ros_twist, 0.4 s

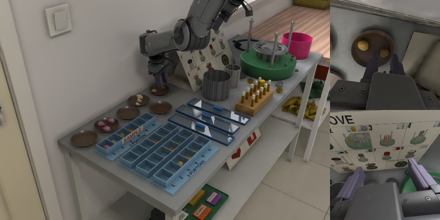R 349 -277 255, 48 -7 -87, 8 -99 12, 94. L 457 19 40, -1 -25 -97, 0 -97 25, 27. Base. Camera -356 1075 739, 51 -67 -53, -80 -60 0

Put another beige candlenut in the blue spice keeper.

right_twist: {linear: {x: 0.000, y: 0.000, z: 0.000}, angular: {x: 0.00, y: 0.00, z: 0.00}}
right_gripper: {position: 0.094}
left_twist: {linear: {x: -0.002, y: -0.010, z: -0.037}, angular: {x: -0.01, y: 0.00, z: 0.00}}
left_gripper: {position: 0.027}
cmd_vel: {linear: {x: 0.000, y: 0.000}, angular: {z: 0.000}}
